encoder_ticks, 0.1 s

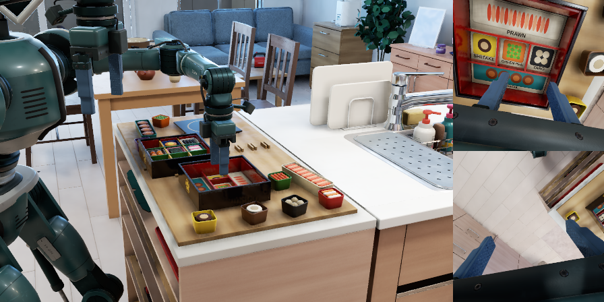R joints -22 135 46 98 -47 98 -143, 391 -273 360, 0 0 -100, 0 100 0, 110. L joints 91 18 -90 76 -89 90 88, 526 59 106, 1 -1 -100, 49 -87 1, 59. Torso joints 382. Base. Camera 750 -1057 590, -17 92 -37, 98 18 0
1803,3579,2572,3160,1514,3158,421,110,3081,2252,1025,2916,1031,3071,3047,59,382,0,0,2048

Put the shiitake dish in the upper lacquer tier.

1804,3580,2572,3160,1515,3158,422,110,3077,2142,1024,2831,1029,3071,3057,58,382,0,0,2048
